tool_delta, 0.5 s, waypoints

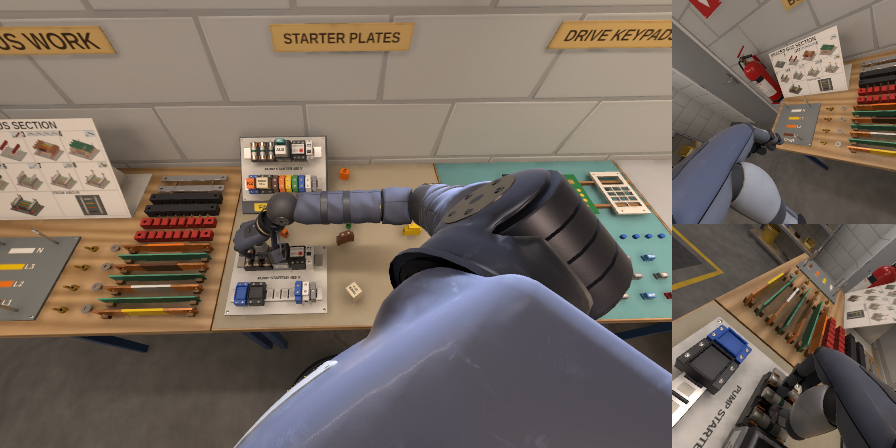R -218 671 325, 0 100 3, -100 0 -9, 3, tips 16 34 124, 16 60 125, 6 45 63, -10 43 56, -22 42 51. L -567 297 1, 0 100 0, 70 0 -72, 96, tips 15 12 123, 21 -106 124, 4 -106 125, -13 -107 122, -28 -104 102. Base. Head -44 57. Camera 727, 0 84 54, 100 0 0

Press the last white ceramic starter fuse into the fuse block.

R497499492500500500501t499499500i500499500m500499511r500498510l501497509 L500500500 B500500500
